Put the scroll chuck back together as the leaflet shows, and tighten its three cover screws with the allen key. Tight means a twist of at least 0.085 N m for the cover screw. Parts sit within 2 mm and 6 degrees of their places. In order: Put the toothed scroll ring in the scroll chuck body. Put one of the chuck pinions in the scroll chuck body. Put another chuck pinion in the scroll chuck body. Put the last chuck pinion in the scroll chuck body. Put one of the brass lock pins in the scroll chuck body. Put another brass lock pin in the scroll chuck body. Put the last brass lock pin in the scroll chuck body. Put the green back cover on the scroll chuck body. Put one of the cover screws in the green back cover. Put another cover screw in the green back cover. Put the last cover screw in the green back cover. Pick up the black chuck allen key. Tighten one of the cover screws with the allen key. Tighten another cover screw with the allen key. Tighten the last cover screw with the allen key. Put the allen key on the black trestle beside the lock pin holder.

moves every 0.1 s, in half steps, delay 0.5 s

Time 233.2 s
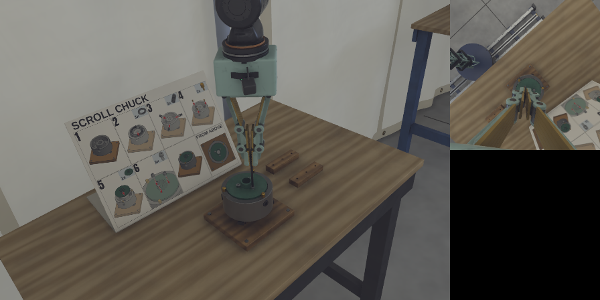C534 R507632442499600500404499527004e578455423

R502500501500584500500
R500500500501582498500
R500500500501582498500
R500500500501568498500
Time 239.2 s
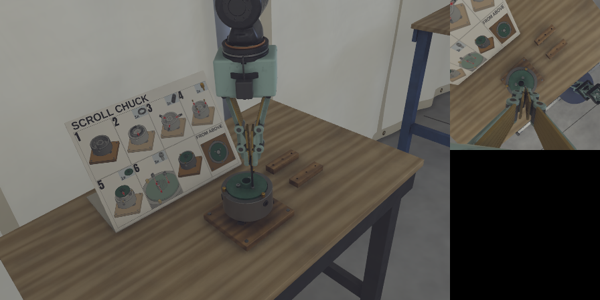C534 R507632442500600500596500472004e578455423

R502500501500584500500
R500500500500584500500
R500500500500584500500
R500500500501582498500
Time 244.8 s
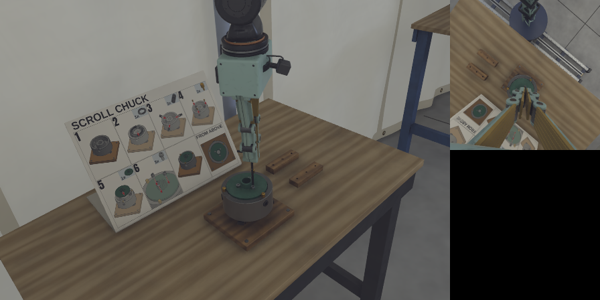C534 R507631442500600500485500401004e579454423

R500500500500416500500
R500500500500414500500
R500500500500416500500
R500500500500416500500
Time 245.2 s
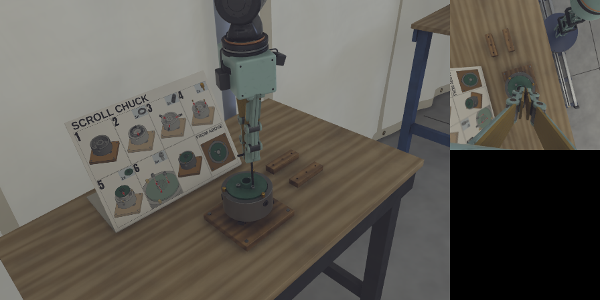C534 R507630442500600500545500410004e579454423

R500500500500416500500
R500500500500414500500
R500500500500414500500
R500500500500416500500
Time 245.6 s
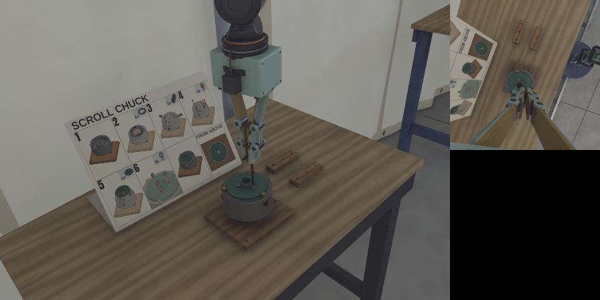C534 R507630442500600500588500453004e579454423

R500502500500428500500
R500504500500450500500
R500508500500472500500
R500510500
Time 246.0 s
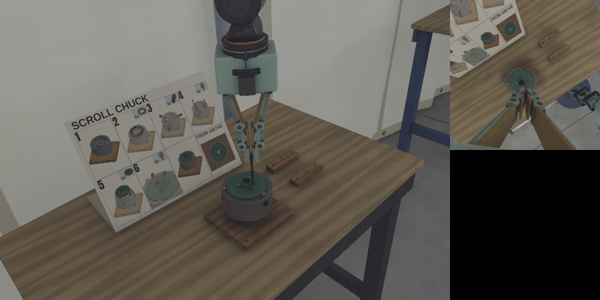C534 R507630442500600500599500513004e579454423

R500510500500516500500
R500504500500550500500
R500500500500576500500
R500500500500584500500
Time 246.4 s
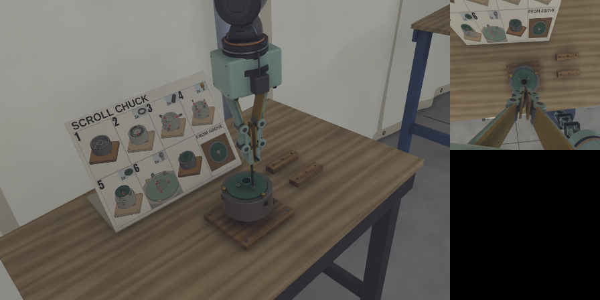C534 R507631442500600500587500550004e578455423

R500500500500584500500
R500500500500584500500
R502500501500584500500
R502500501500584500500
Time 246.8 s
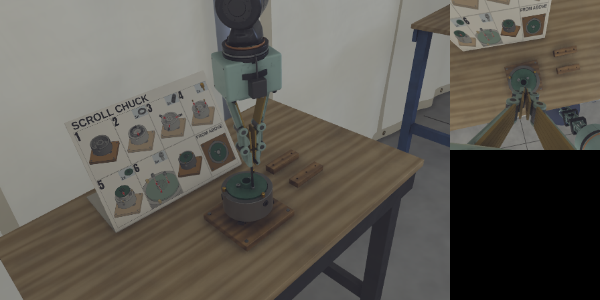C534 R507633442500600500598500522004e578455423

R500500500500584500500
R500500500500584497500
R500500500500584497500
R502500501500584500500
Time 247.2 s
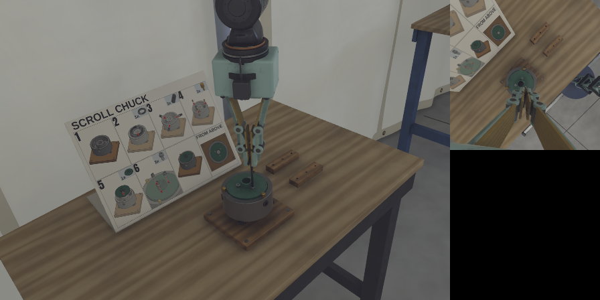C534 R507633442500600500592500462004e578455423

R502500501500586500500
R500500500501586498500
R500500500500584497500
R500500500501584498500
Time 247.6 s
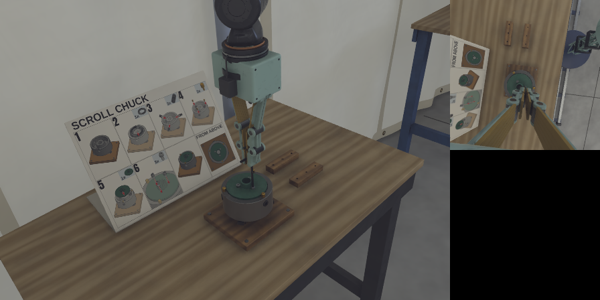C534 R507633442500600500554500416004e578455423

R502500501500584500500
R500500500500584500500
R500500500500586500500
R500500500501586498500
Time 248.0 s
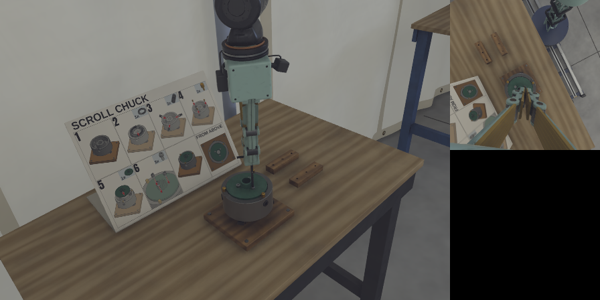C534 R507633442500600500495500400004e578455423

R500500500501584498500
R500500500500584500500
R502500501502584501500
R500500500500586500500
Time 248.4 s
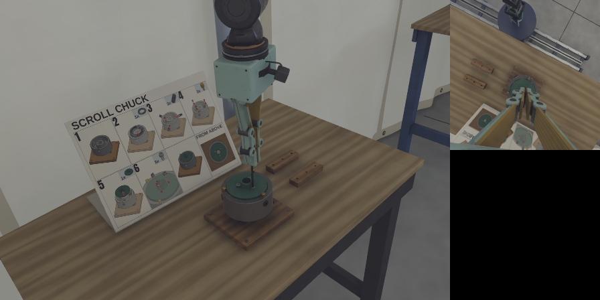C534 R507633442499600500438500422004e578455423

R499500502498586499500
R500500500500584500500
R502500501501584498500
R500500500501586498500
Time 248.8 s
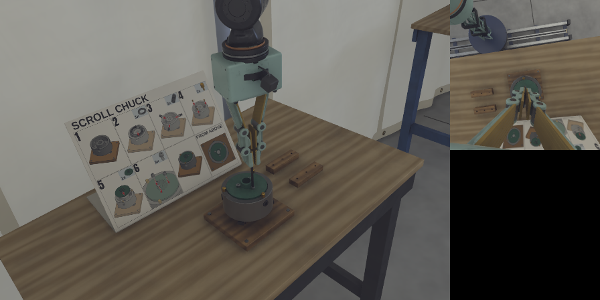C534 R507633442499600500404499471004e578455423

R500500500500586500500
R502500501500584500500
R502500501500584500500
R500500500501572498500
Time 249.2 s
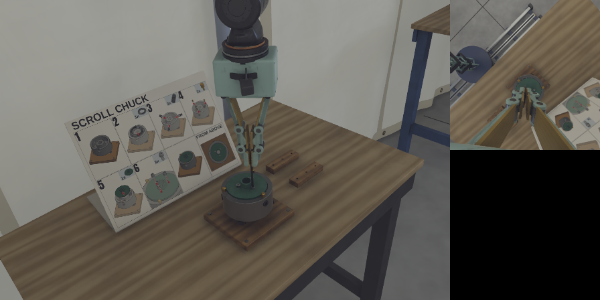C534 R507633442500600500405500532004e578455423

R500500500501540498500
hold
hold
R502500501500528500500
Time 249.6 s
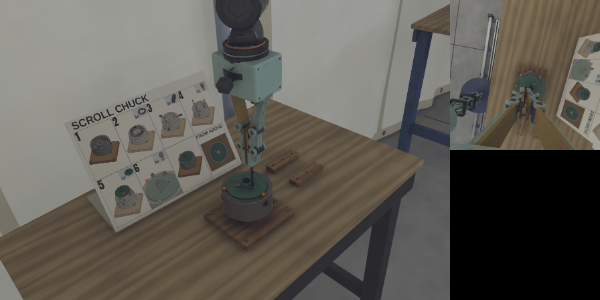C534 R507633442500600499442500581004e578455423

R500500500501558498500
R500500500501572498500
R500500500501566498500
R502500501500542500500
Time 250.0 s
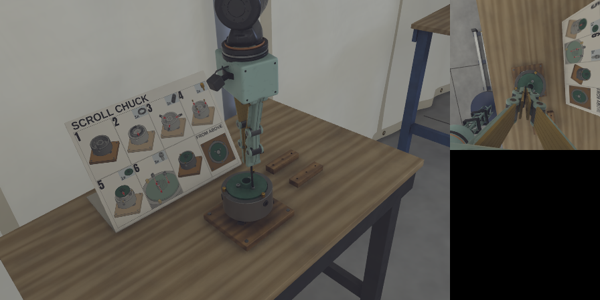C534 R507633442500600500457500590004e578455423

hold
hold
hold
R500494500501492498500
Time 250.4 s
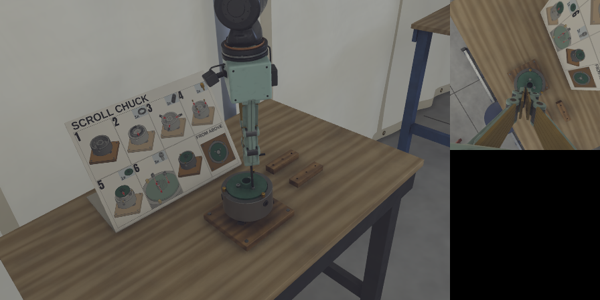C534 R507633442500600500500500600004e577455423

R501490498501484498500
R500488500500472500500
R500490500500462500500
R500494500500444500500
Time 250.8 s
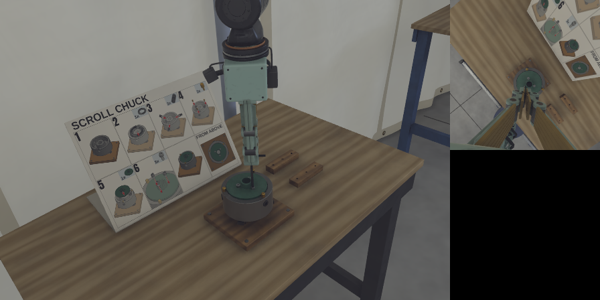C534 R507633442500600500507500600004e578455423

R500498500500426500500
R500502500500416500500
R500502500500414500500
R500500500500416500500
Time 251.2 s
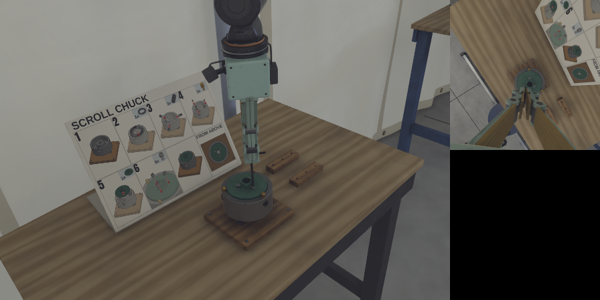C534 R507631442500600500488500599004e579454423

R500498500500416500500
R500500500500416500500
R500500500500414500500
R500500500500414500500
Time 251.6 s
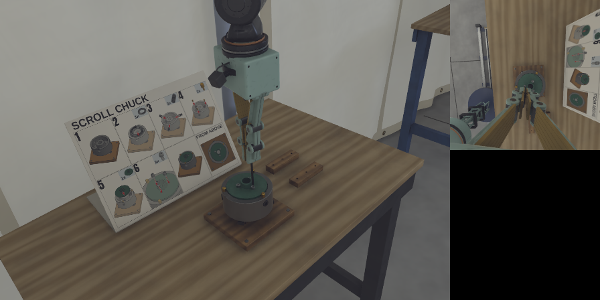C534 R507631442500600500436500577004e579454423

R500500500498414499500
R500500500498416499500
R500502500500420500500
R500502500500438500500
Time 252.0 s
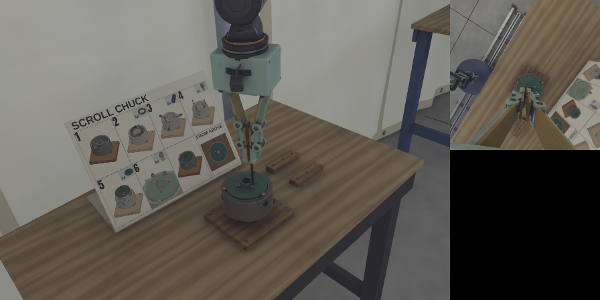C534 R507631442500600500404500526004e579454422

R500506500500460500500
R500510500500482500500
R500510500500500500500
R500506500502532501500
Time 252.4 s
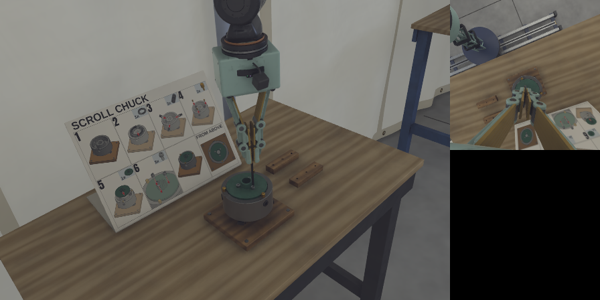C534 R507631442500600500408500461004e579454423

R500506500500564500500
R499506502500582500500
R499506502500578500500
R500506500502550501500
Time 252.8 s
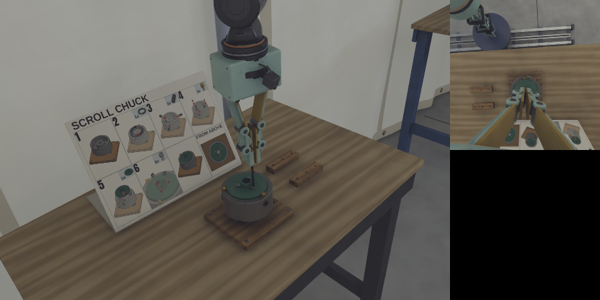C534 R507632442500600500413500451004e578455423

R500506500502522501500
hold
hold
hold
